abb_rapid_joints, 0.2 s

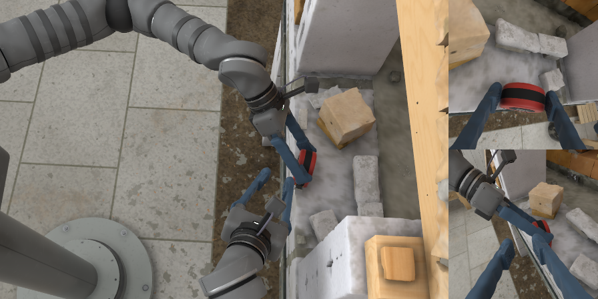R joints 69 25 -52 91 -118 69 -31, 650 50 1134, 35 79 -50, 92 -40 0, 29. L joints 75 38 -64 87 -124 70 18, 721 117 1061, 53 -50 -69, -26 -87 42, 69. Camera 547 -218 1934, 1 39 -92, 100 -1 0
T_ROB_R: MoveAbsJ [69.3,25.3,-52.0,91.5,-117.6,68.9,-30.8], vmax, fine, tool0;
T_ROB_R: g_MoveTo 29.4;
T_ROB_L: MoveAbsJ [74.8,37.8,-63.5,87.0,-123.7,70.2,17.6], vmax, fine, tool0;
T_ROB_L: g_MoveTo 69.3;

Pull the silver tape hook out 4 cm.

T_ROB_R: MoveAbsJ [69.1,23.7,-52.6,89.9,-118.3,68.0,-30.8], vmax, fine, tool0;
T_ROB_L: MoveAbsJ [79.1,39.4,-62.6,86.7,-119.2,74.8,12.3], vmax, fine, tool0;
T_ROB_L: g_MoveTo 59.5;
